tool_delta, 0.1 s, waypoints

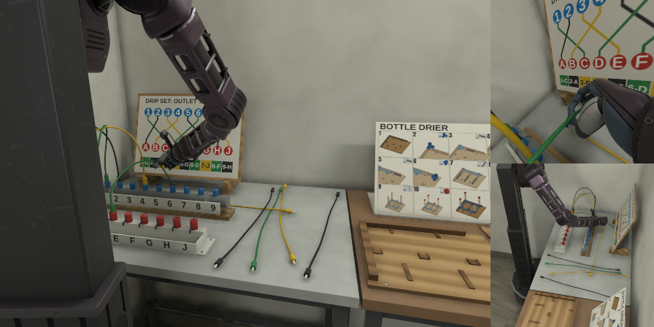R -317 299 1047, -82 57 3, 4 0 100, 0, tips 14 34 90, 17 41 91, 5 38 53, -8 36 47, -19 35 43. Base. Camera 420, 0 27 96, 100 1 0

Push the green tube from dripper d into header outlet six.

R507474446502484498501t501506498i501494496m500500500r500499501l500500500 B500500500
